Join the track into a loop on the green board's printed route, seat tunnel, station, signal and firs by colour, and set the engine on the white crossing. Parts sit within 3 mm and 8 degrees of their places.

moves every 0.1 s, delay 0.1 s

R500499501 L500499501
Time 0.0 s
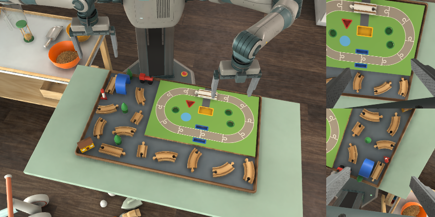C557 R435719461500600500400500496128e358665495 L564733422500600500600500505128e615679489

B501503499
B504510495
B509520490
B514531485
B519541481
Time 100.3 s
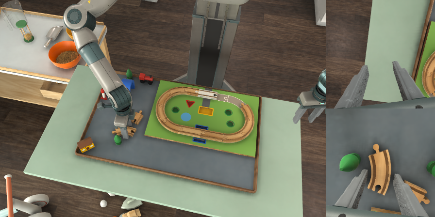C557 R458796417500600500516500599056e419692484 L640760409500600500400500492052e703649447

R500500501500501500460
R500499501500500500460
hold
R500499501
R503495502
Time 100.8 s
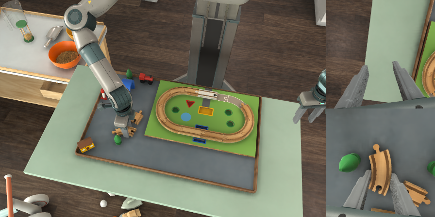C557 R458796417500600500516500599040e419692484 L640760409500600500400500492052e703649447

R509489503500501500500
R523477507500503500500
R539469511500505500500
R557470516500507500500
R570477520500509500500
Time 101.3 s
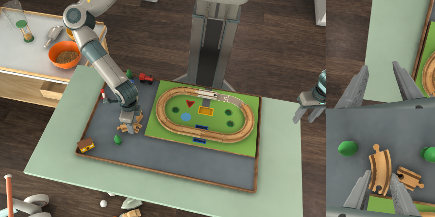C557 R469788420500600500520500598040e419691483 L640760409500600500400500492052e703649447

R579487522500510500500e525516478
R581494523500510500500
R582498523500509500500
R582500524500510499500
R582500524500510499500
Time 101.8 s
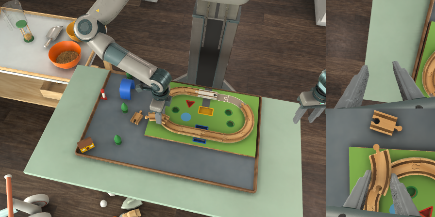C557 R502785430499600500534500594040e432700474 L640760409500600500400500492052e703649447

R582499523500510499500
R582499523500509500500
R582499523500509500500
R582500524500510500500
R582499523500510499500
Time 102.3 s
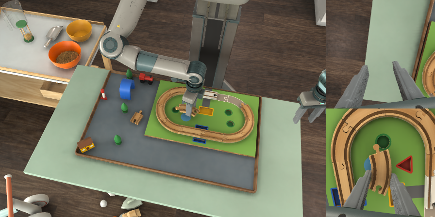C557 R537785440499600500547500588040e456713466 L640760409500600500400500492052e703649447

R582499524500510499500
R582499523500510499500
R582500523500510500500
R580501522499509500500
R572505521499508500500e569506497
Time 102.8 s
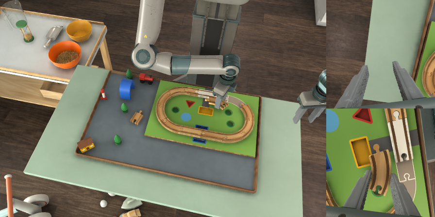C557 R571785449499600501559500581040e488722463 L640760409500600500400500492052e703649446

R560510518499507499500e557500496
R541511512500505499500e539497497
R524509507500503499500e523499500
R510505504e511501501
Re505501500
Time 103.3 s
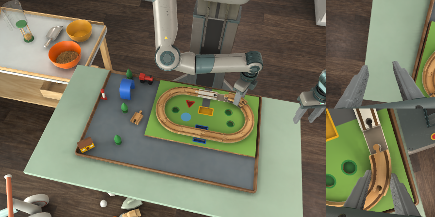C557 R588789454500600500565500576040e504722463 L640760409500600500400500492052e703649446

hold
R500499501
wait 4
R498499501
hold
hold
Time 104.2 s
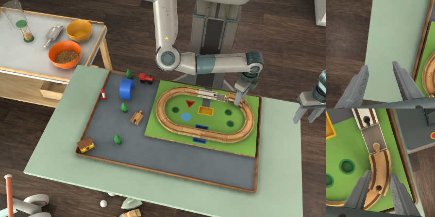C557 R588789455500600500565500576040e504723463 L640760409500600500400500492052e703649446

hold
R498499501500501500500
R498500500500502500500
R498502500
R499504501
hold
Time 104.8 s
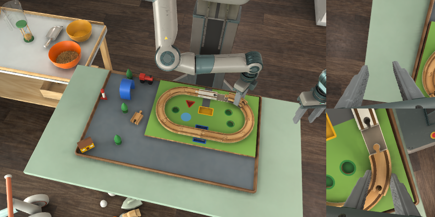C557 R588790454500600500566500575040e503723464 L640760409500600500400500492052e703649446

hold
hold
R500500501
R500499501
hold
R500499502500499500500
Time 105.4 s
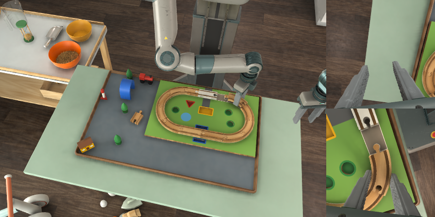C557 R588790454500600500566500575040e504723463 L640760409500600500400500492052e703649446

R500500502
R500501502
R499501501
R499501501
hold
